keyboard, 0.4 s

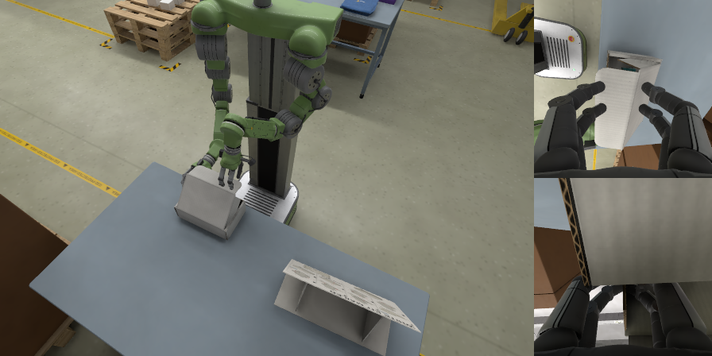R -323 1040 702, -47 10 -88, 88 -5 -47, 0, tips 18 -5 146, 18 8 146, -18 8 146, -18 -5 146. L -121 922 669, -11 98 -16, -32 -19 -93, 51, tips 19 33 147, 18 -33 147, -18 -33 147, -18 33 147. Base. Camera 1959, 2 80 59, 100 -2 0

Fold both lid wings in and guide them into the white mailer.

L> a52 f15 w14 i8 e6 l6 x1
